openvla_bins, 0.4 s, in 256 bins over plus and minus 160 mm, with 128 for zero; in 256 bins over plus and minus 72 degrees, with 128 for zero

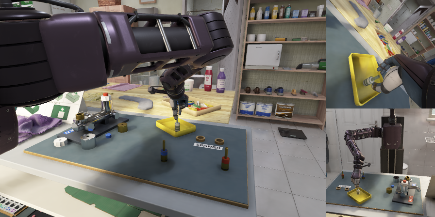R 55 25 811, 8 93 37, 26 -38 89, 31, tips 13 17 104, 20 61 105, 5 61 105, -8 34 54, -18 32 49. Base. Camera 1155, -1 -95 -30

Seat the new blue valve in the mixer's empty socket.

114 130 70 126 124 129 100 128 128 128 128 128 128 128 128 128 128 128 128 128 128 128 128 128 128
